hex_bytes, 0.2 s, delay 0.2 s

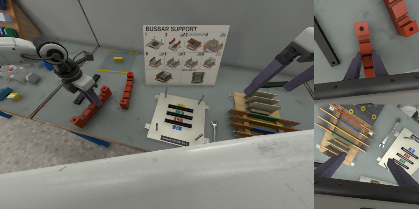R 353 263 222, 0 100 0, -99 0 -14, 128. L -291 434 284, 0 100 0, 91 0 -42, 30. Base. Camera 473, 0 85 53, 100 0 0

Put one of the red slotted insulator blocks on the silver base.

8008008008008008000008D4A247098018087ACD78800800800
